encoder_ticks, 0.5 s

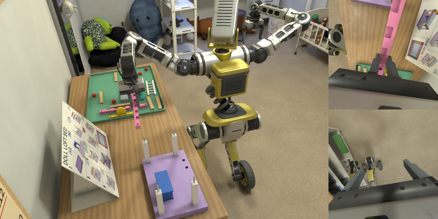R joints -5 115 27 116 -58 97 -145, 320 -338 221, 0 0 -100, 0 -100 0, 110. L joints 154 53 24 98 56 92 3, -172 518 228, 0 0 -100, 7 100 0, 19. Torso joints 236. Base. Camera -1166 562 913, 79 -14 -60, -23 -97 -8
1996,3354,2361,3368,1390,3156,402,110,3798,2646,2319,3162,2687,3099,2087,19,236,0,0,2048

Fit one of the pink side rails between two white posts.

1996,3354,2361,3368,1390,3156,402,110,3839,2660,2271,3141,2688,3110,2119,0,236,0,0,2048
